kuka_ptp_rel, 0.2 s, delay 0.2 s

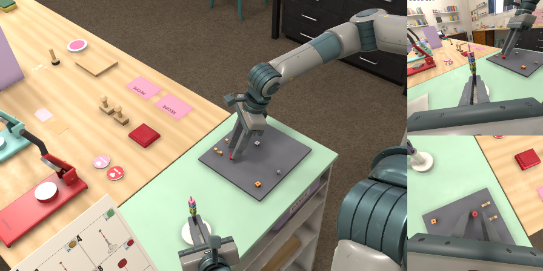R joints 63 29 -85 104 -121 68 20, 592 -23 845, 19 29 -94, 83 -55 0, 34. L joints -21 40 -10 126 -144 24 -5, 497 240 867, 81 -47 -34, -51 -86 -1, 9. Torso joints 771. Base. Camera -4 624 1833, 52 -46 -72, -73 -68 -8

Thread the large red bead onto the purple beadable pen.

R: PTP_REL {A1 -0.17, A2 0.00, A3 0.01, A4 -0.02, A5 -0.33, A6 -0.15, A7 0.25}
L: GRIP(0.3)
